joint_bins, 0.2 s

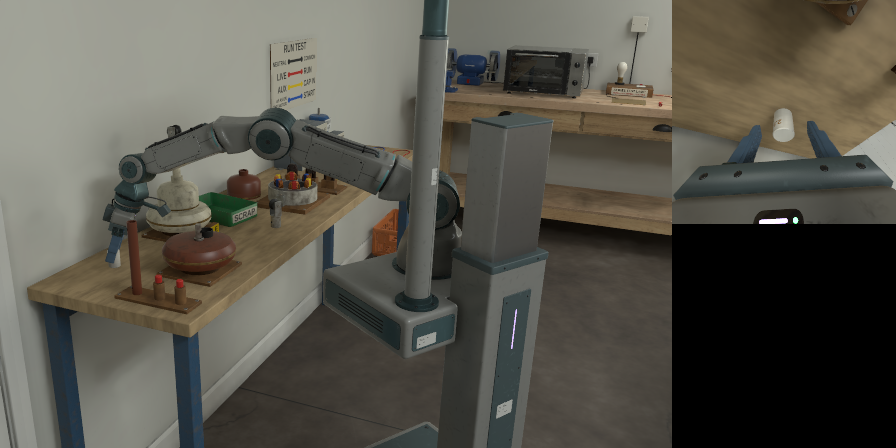R joints -51 64 -10 50 19 48 -26, 570 571 38, 15 30 -94, -90 44 0, 65. Torso joints 472. Base. Camera -1016 1000 667, 78 -53 -33, -56 -83 2

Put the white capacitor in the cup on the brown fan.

128 128 128 129 128 127 128 96 128 128 128 128
